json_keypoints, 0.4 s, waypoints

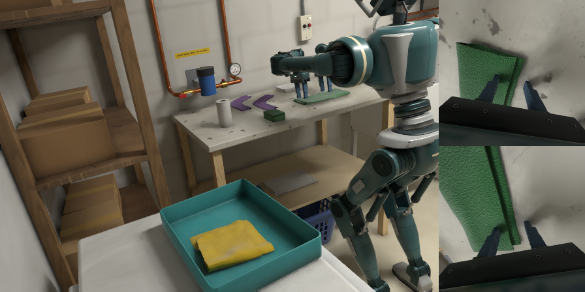R 530 -66 903, -15 1 -99, 99 1 -15, 51. L 527 87 901, -15 0 -99, 99 1 -15, 52. Base. Camera -943 1072 1390, 88 -29 -38, -37 -92 -14
{"right": {"points": [548.9, -66.6, 1021.2, 495.3, -65.9, 908.1, 565.6, -65.5, 897.2]}, "left": {"points": [544.9, 87.3, 1019.9, 562.1, 87.7, 895.8, 491.5, 86.8, 906.6]}, "base": [0.0, 0.0, 0.000]}

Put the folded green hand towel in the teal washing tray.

{"right": {"points": [549.0, -66.4, 1011.2, 495.3, -65.7, 898.2, 565.6, -65.4, 887.2]}, "left": {"points": [544.8, 87.4, 1010.0, 562.0, 87.9, 886.0, 491.3, 86.9, 896.8]}}
